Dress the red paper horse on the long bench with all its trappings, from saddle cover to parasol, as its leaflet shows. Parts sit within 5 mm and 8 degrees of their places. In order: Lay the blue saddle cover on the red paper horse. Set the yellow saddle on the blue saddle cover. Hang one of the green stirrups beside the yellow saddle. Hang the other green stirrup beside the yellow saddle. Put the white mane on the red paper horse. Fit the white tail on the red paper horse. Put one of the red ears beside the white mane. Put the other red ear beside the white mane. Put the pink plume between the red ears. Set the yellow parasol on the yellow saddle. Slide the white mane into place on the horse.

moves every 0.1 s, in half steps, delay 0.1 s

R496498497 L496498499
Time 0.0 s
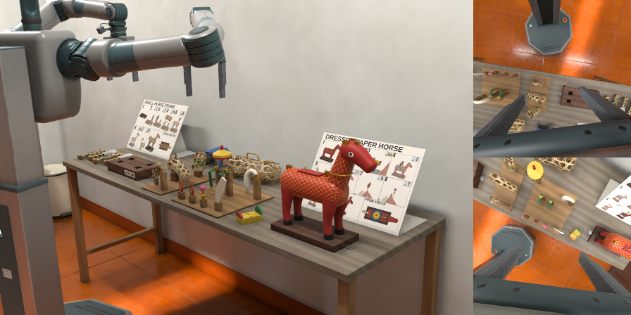C516 R468568706500600500588500452128e475520624 L377559779500600500412500548128e304484822

R505498497500502500500 L495504507
R518498493500506500500 L490514521500498500500
R541498489500516500500 L481532545500496500500
R566498484500526498500 L475550571500494500500
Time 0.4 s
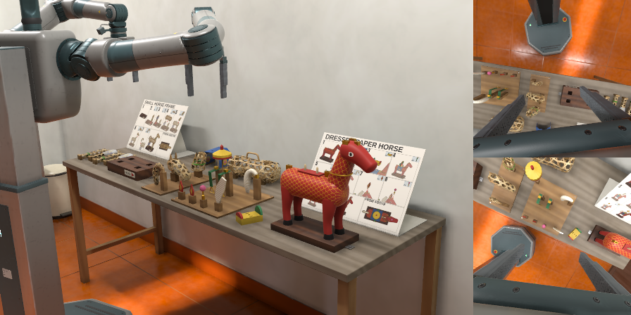C516 R471568705499600500586501449128e474517622 L376562782500600500412500547128e302486823

R585496479500532498500 L467566591500492500500
R594496477500534498500 L464574603500490500500
R584496477500532498500 L464576607500490498500e439558533
R565498482500524498500 L463576609502490498500e442556528
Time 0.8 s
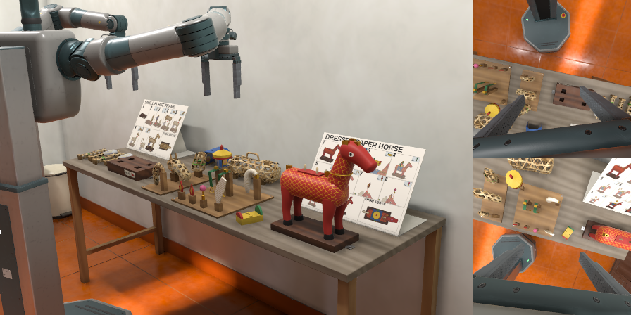C516 R486568702499600500575501434128e471511619 L371574799500600499409500542128e292496829

R539498487500514498500 L463576609502490498500e445556524
L461578609502490500500e449558521
L461578609502490500500e454556518
L461578609502492500500e454556516
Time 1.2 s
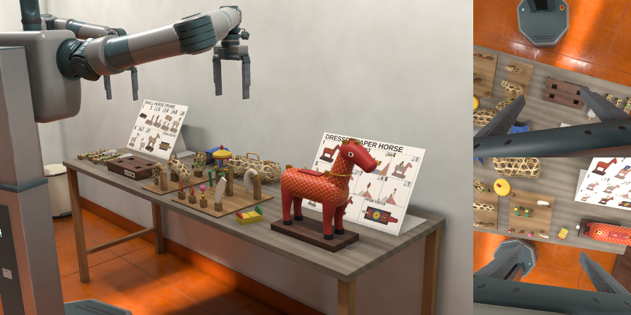C516 R492568701500600500571501429128e471510618 L366586815500600499407500538128e284504833

L463576609502492498500e461554513
L463576609502490498500
L463578609502490500500
L464578607502490500500
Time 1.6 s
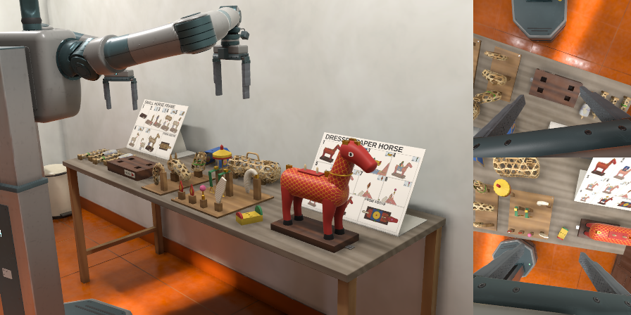C516 R492568701500600500571500429128e471510618 L360599834500600500405500532128e277513835

L463578609502490500500
L463576609502490498500
L463576609502490498500
L463576609502490498500
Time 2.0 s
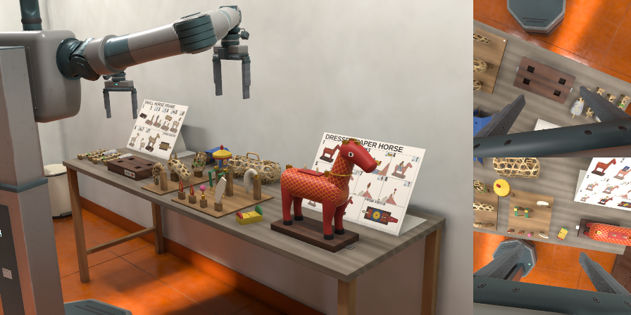C516 R492568701500600500571500429128e471510618 L353615855500600500404500526128e273525836

L464576607502490498500
L466574606502492498500
L471564590502492500500
L477548569
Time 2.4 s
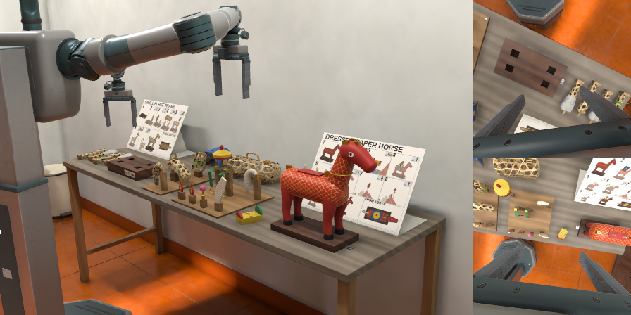C516 R492568701500600500571500429128e471510618 L347626871500600499402500522128e273532836

R496498497500502500500 L486528540502496498500
L494510519
hold
hold
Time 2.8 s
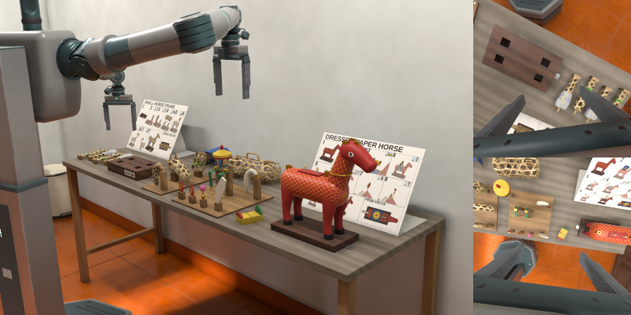C516 R492568701500600500570500429128e471510618 L345631878500600500402500520128e276537836

hold
hold
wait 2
R494496497 L496498497
L496496497
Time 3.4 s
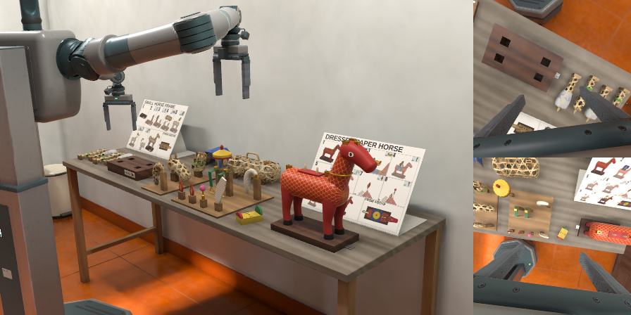C516 R492568701500600500570500429128e471510618 L345631878500600500402500520128e276537836

hold
hold
hold
B501500499
B505498492
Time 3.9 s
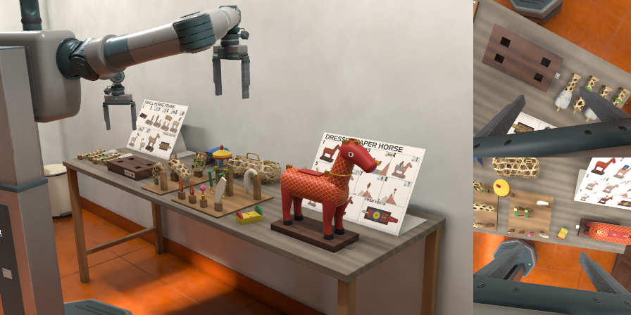C516 R491567700500600500570500429128e471510618 L345631878500600500402500520128e275537836

B513493478
B522488462
B530484448
B536481438
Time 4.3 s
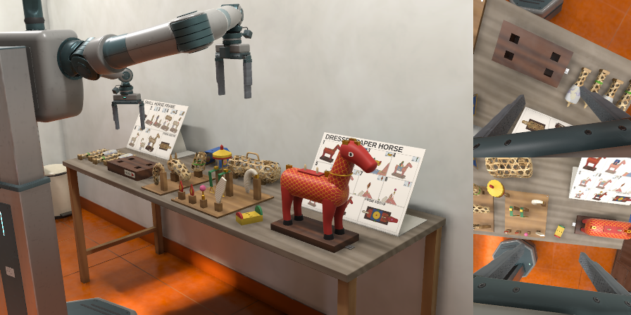C516 R495567693501600500566500424128e471510612 L361631879501600500403501526128e290537842

R502500498 B540478432
L496496497 B541477430
B540478432
R493496495 B536481438
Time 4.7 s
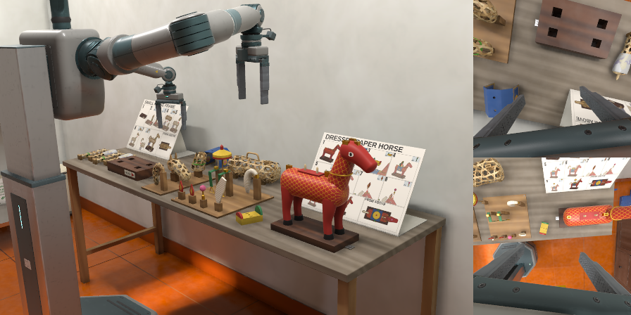C516 R513568665500600500547500412128e469510588 L422632876500600500411500546128e349537856

B530484447
B522488460
B514493475
hold
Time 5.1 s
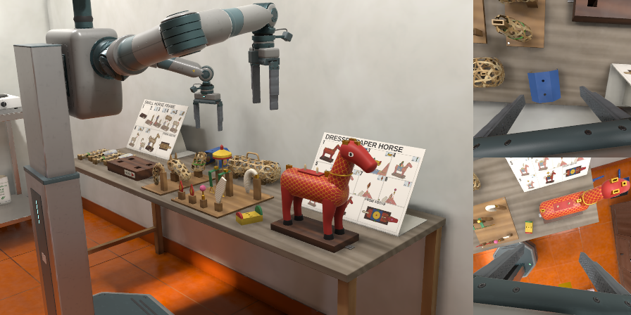C516 R520568644500600500534500406128e465509577 L460631866500600500419500558128e379537857

hold
hold
hold
hold
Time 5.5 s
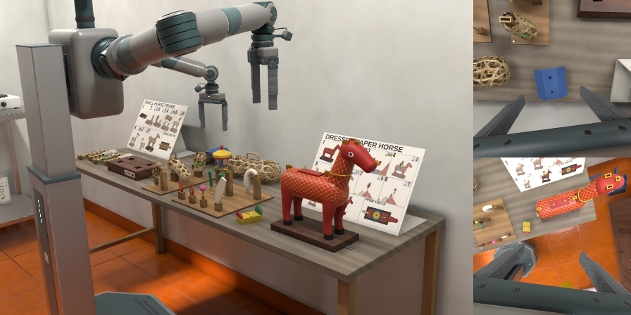C516 R518567643500600500533500406128e465509577 L461631866501600500419500559128e380537857

hold
hold
hold
hold
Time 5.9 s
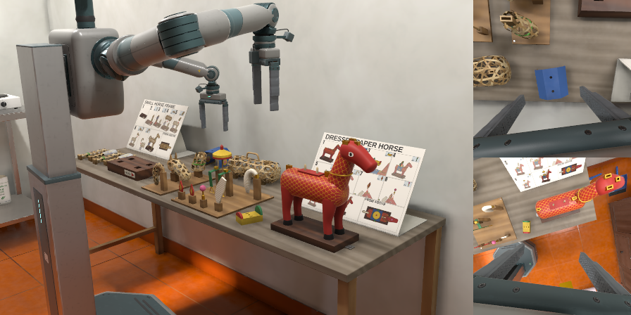C516 R519568643500600500533500406128e465510577 L462631865500600500419500559128e380537857

hold
hold
hold
L498512498
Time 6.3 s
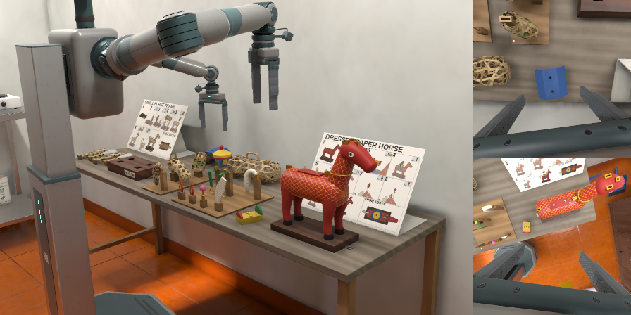C516 R519567643500600500533500406128e465510577 L461631866501600500419500559128e380537857

L498530498
L500552498
L500564498
L500568498
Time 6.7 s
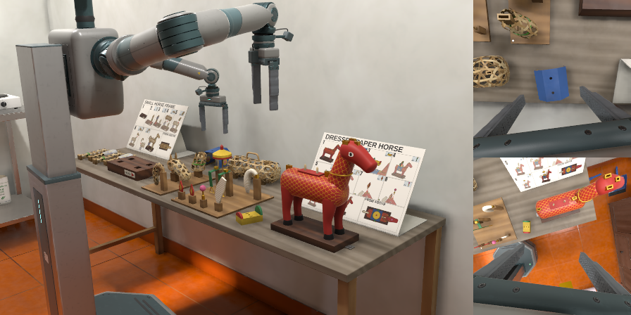C516 R519567643500600500533500406128e465510577 L462637865500600500419500559128e382541855

L498562498500500500500
L498552500
L498542502
L498526500
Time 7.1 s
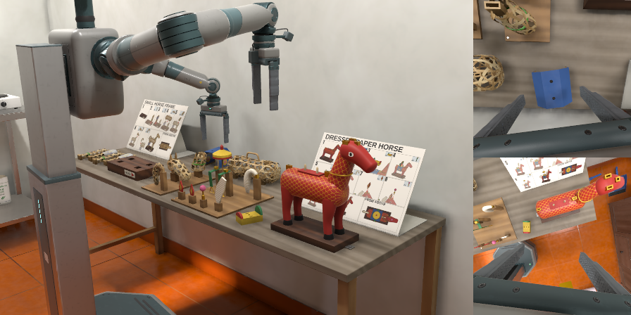C516 R519567643500600500533500406128e465510577 L462648865500600500419500559128e384548853

L498512500
hold
hold
hold
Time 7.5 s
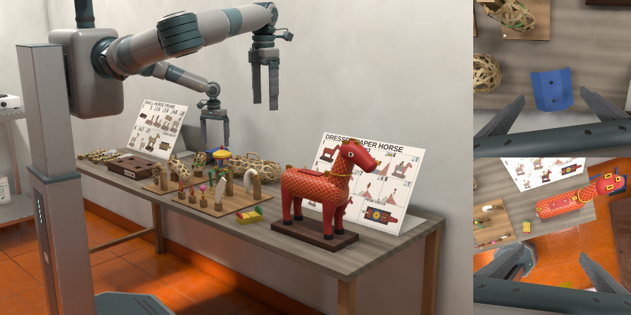C516 R519567643500600500533500406128e465510577 L462650865500600500419500559128e384549853

L496508501
L496522501500502500500
L496540501
L496554501
L496562501
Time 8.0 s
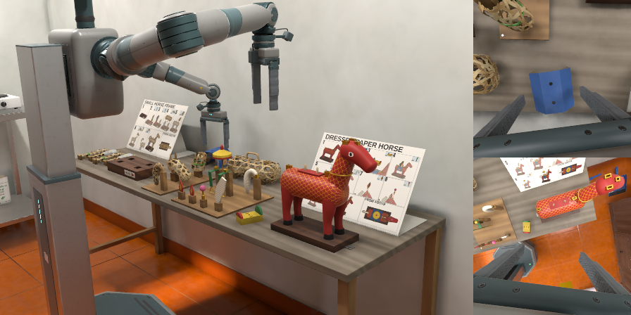C516 R519567643500600500533500406128e465510577 L462655865500600500420500560128e386552851

L496562499
L498552500
L498540500
L498522502
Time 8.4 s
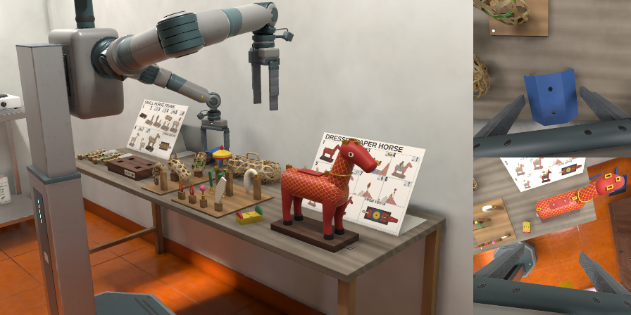C516 R519567643500600500533500406128e465510577 L462665865500600500420500560128e388559848

hold
hold
L498498500500500500480
L498500500
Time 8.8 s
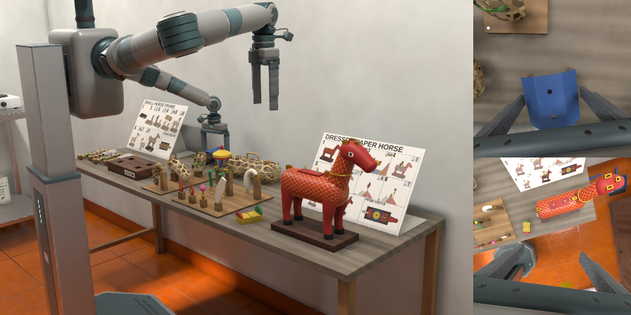C516 R519567643500600500533500406128e465510577 L462667865500600500420500560128e388560848

hold
hold
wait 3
L496484499
L496464499
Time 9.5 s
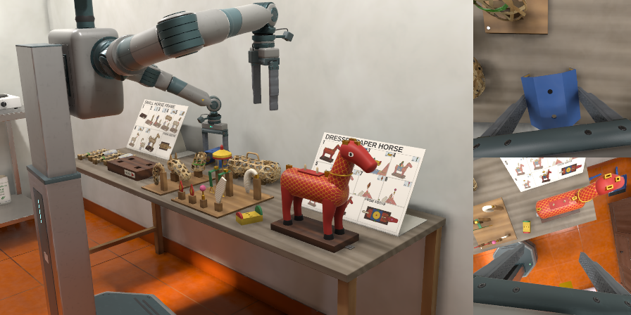C516 R519567643500600500533500406128e465510577 L462667865500600500420500560111e388560847

L498426502
L498396500
L498374502
L496366499e481416527
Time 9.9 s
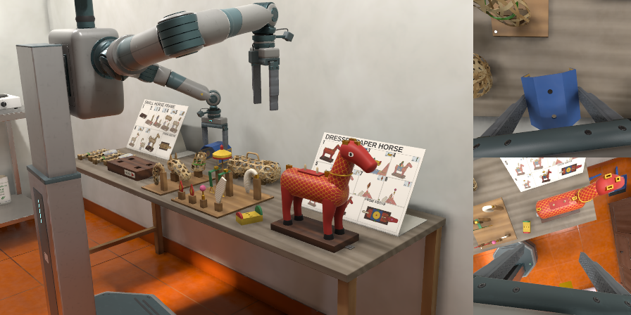C516 R519567643500600500533500406128e465510577 L462658865500600500420500560111e386553851

L496364499
L498366491500496500500
L500384465500486502500
L504406436498472502500
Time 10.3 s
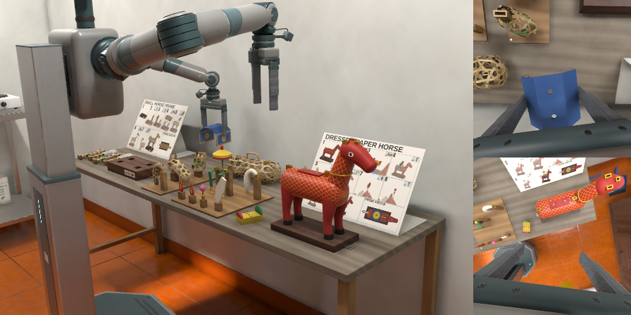C516 R519567643500600500533500406128e465510577 L462635865500600501419500559111e381539856

L506432412498462502500
L509450400498458500500
L509462396500456500500
L508466394500456500500
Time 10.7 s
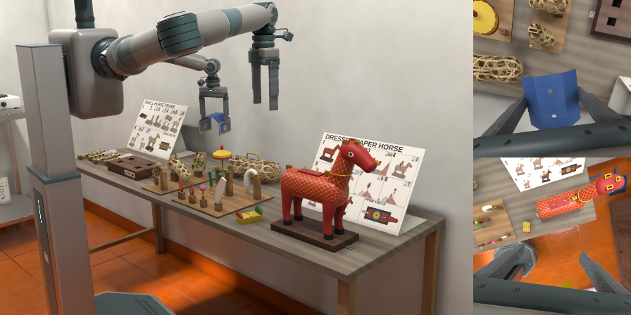C516 R519567643500600500533500406128e465510577 L464621852500600500410500543111e381530857

L508466394498454500500e534474482
L510466394498454500500e534474480
L510466394498454500500e539476477
L510466394498456500500e539476475
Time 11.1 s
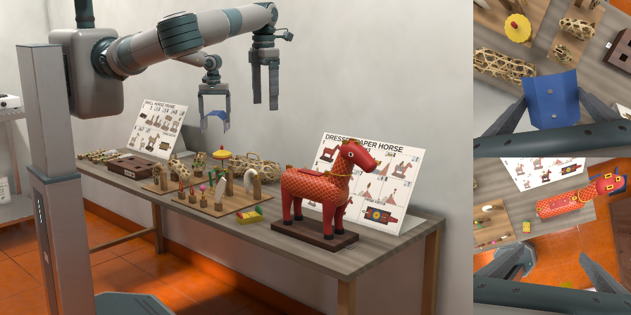C516 R519567643500600500533500406128e465510577 L466616834500600501401500517111e386526854

L508466394500456500500
L508466394500454500500
L510466394500454500500
L510466394498454500500
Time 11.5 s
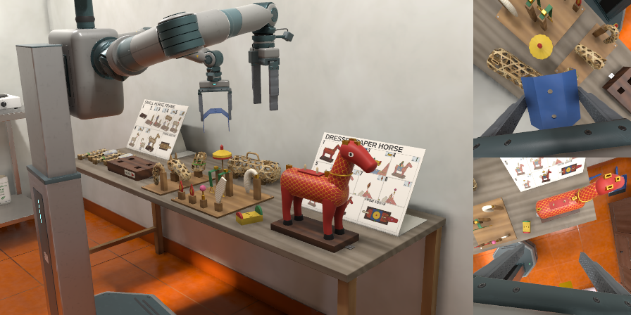C516 R519567643500600500533500406128e465510577 L468610816500600501401500490111e393521850

L510466394498456500500
L507466396498454500500
L508466394498454500500
L508466394500454500500e555470445
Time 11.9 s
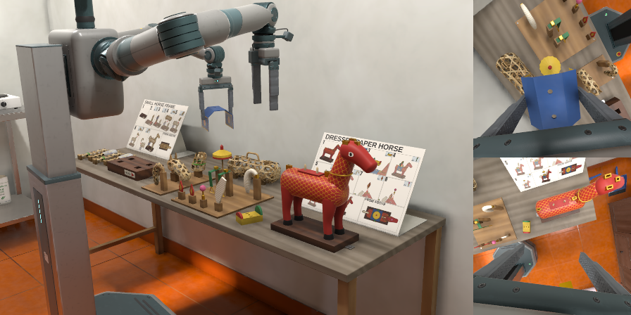C516 R519567643500600500533500406128e465510577 L471604795500600500408500460111e403516841

L510466394500456500500
L509468398500458500500
L506472416498464500500
L504478438498472498500
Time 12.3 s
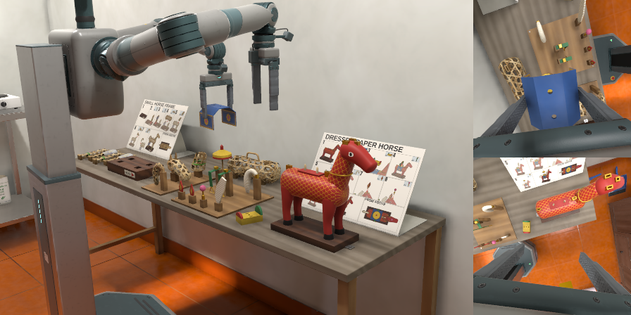C516 R519567643500600500533500406128e465510577 L473598777500600501422500438111e412511832

L500486465
hold
L497496495500498500500
L496498499
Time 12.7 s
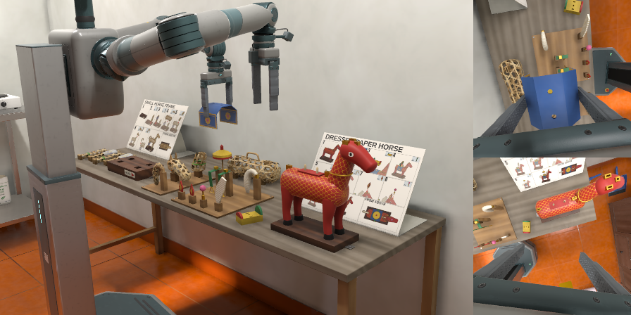C516 R519567643500600500533500406128e466510577 L474596771500600500428500430111e414510829

hold
hold
hold
hold
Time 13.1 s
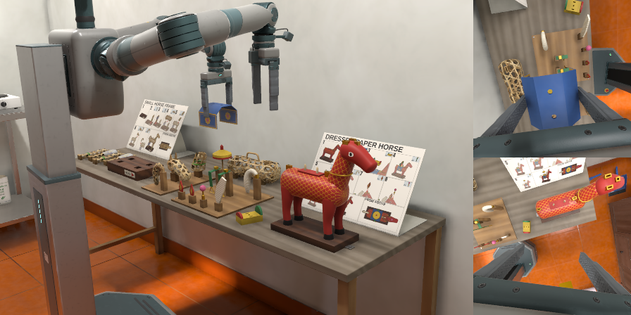C516 R519567643500600500533500406128e465510577 L474596771500600500428500430111e414510829

L495498503
hold
hold
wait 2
B500497500
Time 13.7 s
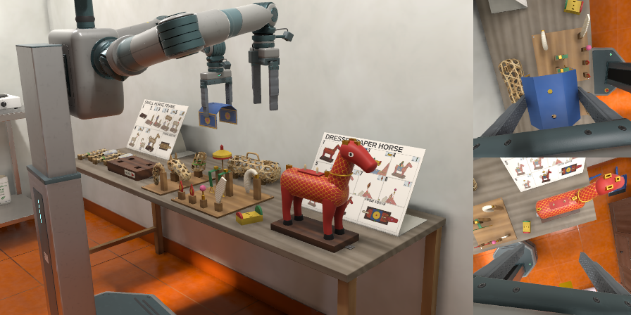C516 R519567643500600500533500406128e465510577 L473596771500600500428500430111e414510829

B500491500
B499485500
B499478500
B499472500
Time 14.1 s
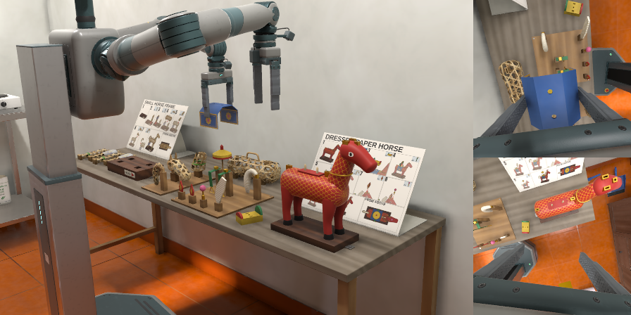C516 R521567641500600500534500406128e467510574 L475596769500600500428500430111e416510827

B499466500
B499462500
B498457500
B498452500
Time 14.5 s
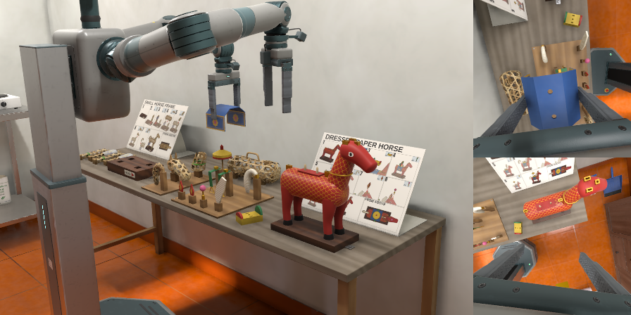C516 R529567629500600500533500406128e475510563 L483596757500600500428500430111e424510815

B498447500
B498444499
B498441499
B498439500
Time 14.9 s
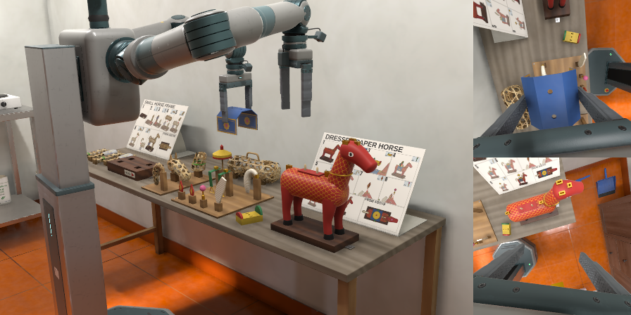C516 R543567607500600500533500406128e491510539 L498596736500600500428500430111e440510791

B498437500
B497435500
B497434500
B498435500
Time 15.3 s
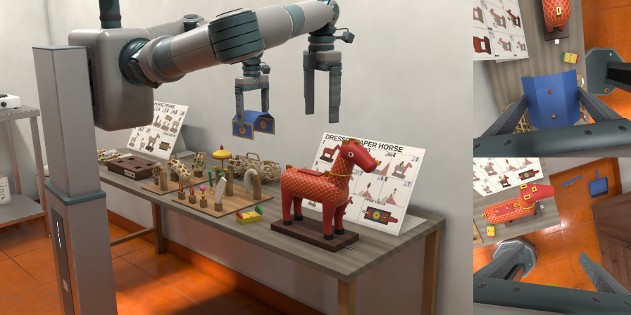C516 R559567585500600500533500406128e507510516 L513596713500600500428500430111e456510768

B498436499
B498437499
B498439500
B498441500
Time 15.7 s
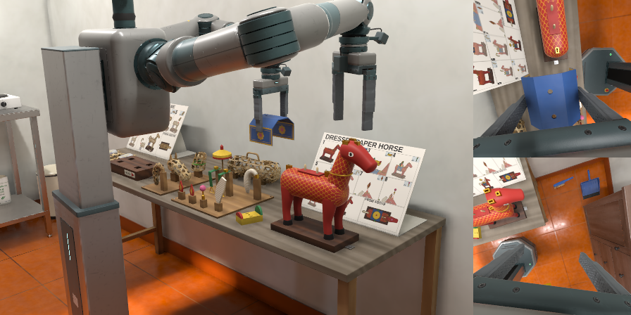C516 R574567562500600500533500406128e522510493 L529596690500600500428500430111e471510746

B497444500
B498448500
B498452500
B498457499
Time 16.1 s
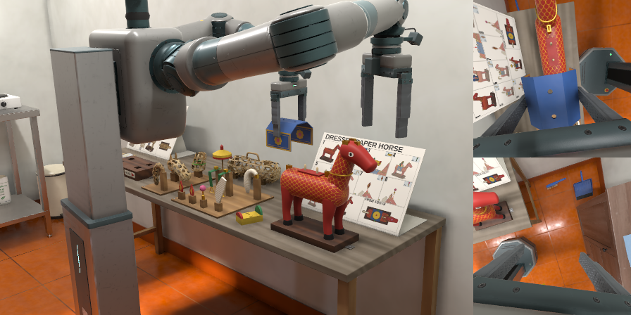C516 R586568544500600500533500406128e532510479 L541596673500600500428500430111e481510732

B499462500
B499467500
B499473500
B499479500
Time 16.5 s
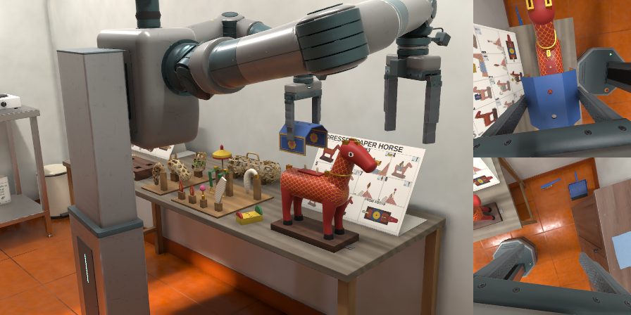C516 R596567529500600500533500406128e543510462 L551596658500600500428500430111e492510715

L496498501 B500485500
B500491500
hold
hold
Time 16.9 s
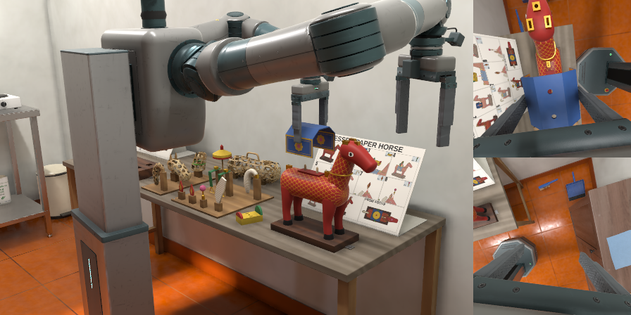C516 R599567524500600500533500406128e546510459 L554596653500600500428500430111e495510712

hold
hold
hold
L500510498
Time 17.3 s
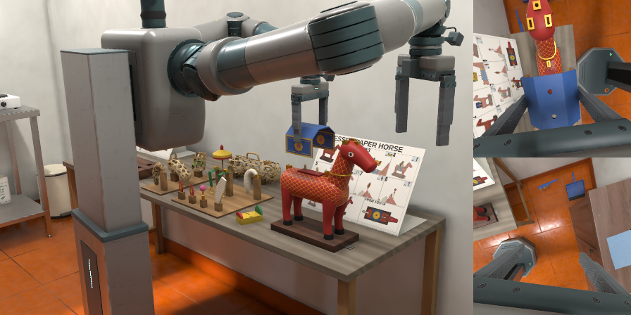C516 R599567525500600500533500406128e546510459 L554596654500600500428500430111e495510712

L500526500
L500554500
L500578500
L498596500
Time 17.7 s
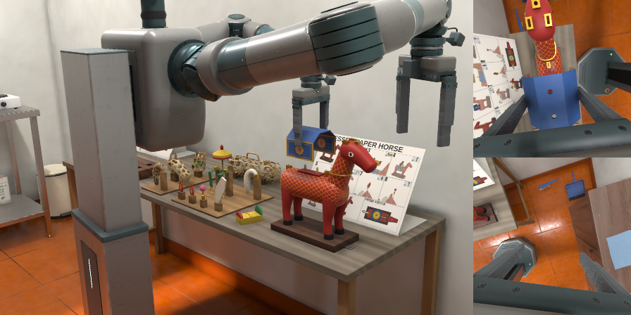C516 R599567525500600500533500406128e546510459 L555602653500600500428500430111e497515711

L498602500498500498500
L496592499
L498574500
L496554501
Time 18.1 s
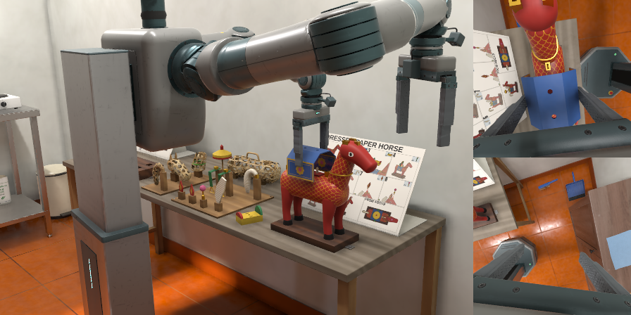C516 R599567525500600500533500406128e546510459 L555617653500600500428500430111e498524711

L498538500
L496522499
hold
hold
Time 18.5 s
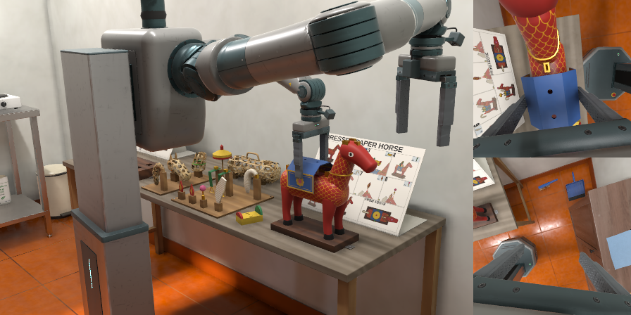C516 R599567525500600500533500406128e546510459 L555626653501600500428500430111e498529710

L498498502
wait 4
L498500502
L497502504
L497506504
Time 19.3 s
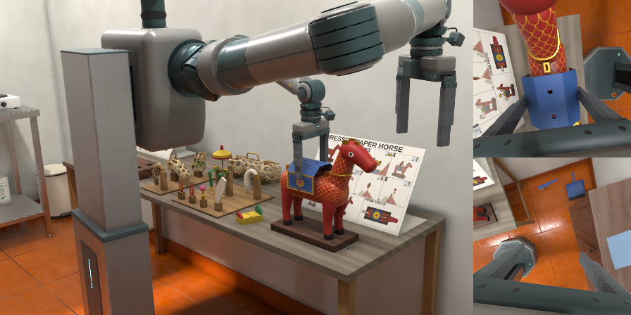C516 R599567525500600500533500406128e546510459 L555626653501600500428500430111e498530711

L498508502
L498510502
L496510499
L496510499
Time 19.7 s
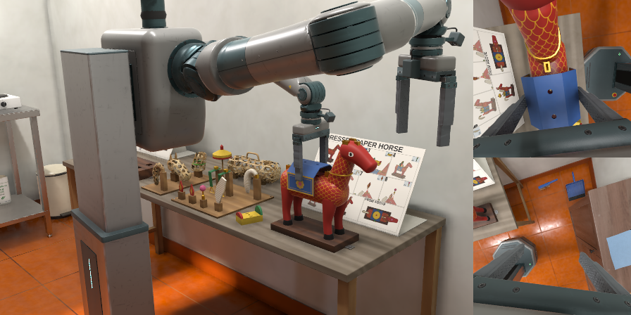C516 R599567525500600500533500406128e546510459 L555628653501600500428500430111e498531710

L496510499
L498512500
L498512502
L498510502
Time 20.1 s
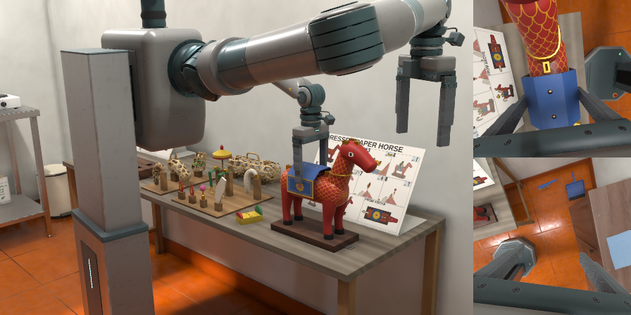C516 R599567525500600500533500406128e546510459 L555630653501600500428500430111e498532710

L498510502500500500500
L498510500
L498510500e505504493
L498510500
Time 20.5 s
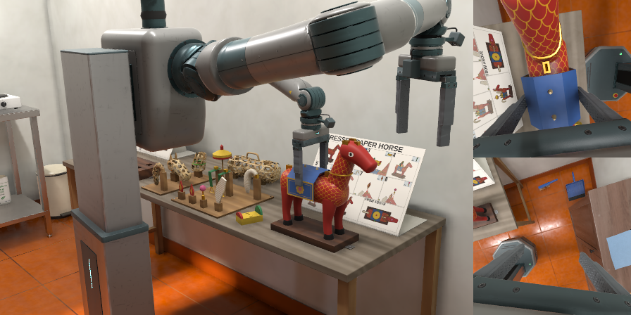C516 R599567525500600500533500406128e546510459 L555632653500600500428500430111e499534710

L496510501
L496506501
hold
hold
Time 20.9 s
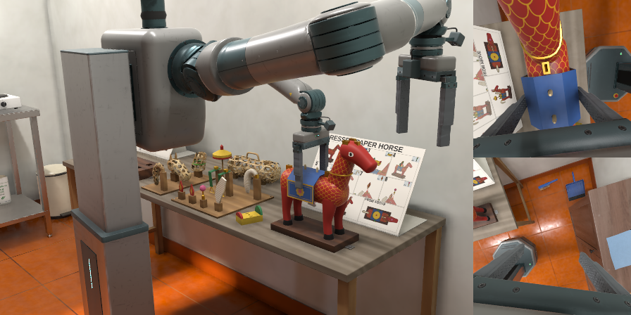C516 R599567525500600500533500406128e546510459 L555634653500600500428500430111e499534709

L498502502500500500514
hold
L498500500
hold
